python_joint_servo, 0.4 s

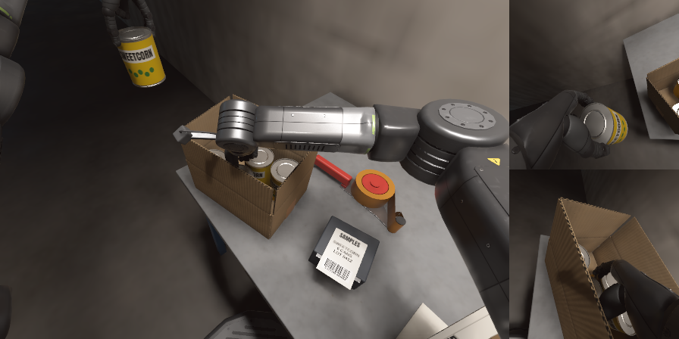R joints 91 6 -94 92 58 -81 83, 471 88 140, -14 -1 -99, 98 12 -14, 87, tips 16 -3 126, 23 99 126, 6 100 126, -10 43 56, -22 42 51. L joints 106 29 -63 33 77 -90 -19, 654 342 385, -13 5 -99, -92 37 14, 79, tips 15 -2 125, 23 -95 126, 6 -96 126, -10 -43 56, -22 -42 51. Torso joints 271. Base. Head 5 47. Camera 103 10 596, 63 6 -77, 9 -100 0
right.servo_j([1.581, 0.106, -1.643, 1.611, 1.012, -1.414, 1.452])
right.gripper.move(0.087)
right.move_thumb(0.016, -0.003, 0.126)
right.move_index(0.023, 0.099, 0.126)
right.move_middle(0.006, 0.100, 0.126)
right.move_ring(-0.010, 0.043, 0.056)
right.move_little(-0.022, 0.042, 0.051)
left.servo_j([1.854, 0.512, -1.101, 0.575, 1.351, -1.565, -0.331])
left.gripper.move(0.079)
left.move_thumb(0.015, -0.002, 0.125)
left.move_index(0.023, -0.095, 0.126)
left.move_middle(0.006, -0.096, 0.126)
left.move_ring(-0.010, -0.043, 0.056)
left.move_little(-0.022, -0.042, 0.051)
torso.move(0.271)
base.move(0.000, 0.000, 0.000)
head.move(0.089, 0.820)

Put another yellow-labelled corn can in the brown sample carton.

right.servo_j([1.739, 0.138, -1.511, 1.609, 1.194, -1.530, 1.374])
right.gripper.move(0.090)
right.move_thumb(0.015, -0.005, 0.124)
right.move_index(0.023, 0.100, 0.126)
right.move_middle(0.005, 0.100, 0.126)
right.move_ring(-0.010, 0.040, 0.059)
right.move_little(-0.021, 0.039, 0.054)
left.servo_j([1.856, 0.511, -1.099, 0.581, 1.354, -1.574, -0.329])
left.gripper.move(0.064)
left.move_thumb(0.015, -0.033, 0.123)
left.move_index(0.021, -0.075, 0.127)
left.move_middle(0.006, -0.081, 0.125)
left.move_ring(-0.011, -0.042, 0.056)
left.move_little(-0.022, -0.041, 0.051)
torso.move(0.272)
